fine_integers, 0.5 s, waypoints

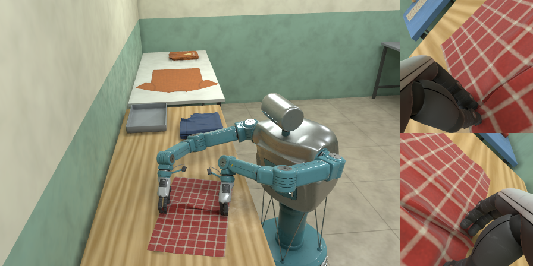R 735 -212 17, 2 2 -100, 76 65 3, 53, tips 15 13 125, 21 81 125, 4 80 126. L 562 -10 16, 0 0 -100, -71 -71 0, 0, tips 14 -37 125, 20 -51 126, 3 -52 125. Base. Camera 1362 815 1018, -56 -69 -46, -77 64 -2
73523,-21171,1692,13086,28429,363,5250,1503,1286,12465,2121,8052,12522,374,8020,12557,56156,-997,1617,-29011,12048,51,0,1448,-3713,12522,1962,-5120,12575,347,-5155,12544,0,0,0

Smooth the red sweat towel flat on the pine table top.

73523,-21171,1392,13041,28477,307,4156,1498,1905,12460,2120,7524,12523,374,7495,12558,56120,-1003,1497,-29007,12047,51,0,1720,-5643,11841,1964,-3950,12070,426,-4566,12204,24,25,-2
